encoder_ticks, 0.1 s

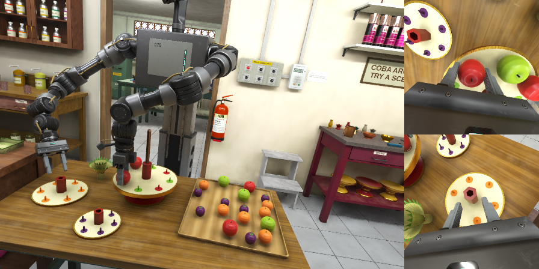R joints 26 49 -50 85 -43 -3 -144, 501 -298 90, 32 56 -77, 86 -50 0, 46. L joints 72 -6 -111 70 -66 -11 -90, 468 -16 108, 0 0 -100, -97 -23 0, 54. Torso joints 875. Base. Camera 1208 440 578, -94 -20 -29, -25 96 13
2345,2611,1484,3011,1560,2016,408,46,2863,1979,782,2840,1300,1927,1028,54,875,0,0,2048

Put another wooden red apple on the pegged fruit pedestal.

2345,2611,1484,3011,1560,2016,408,46,2863,1979,781,2839,1301,1927,1028,66,875,0,0,2048
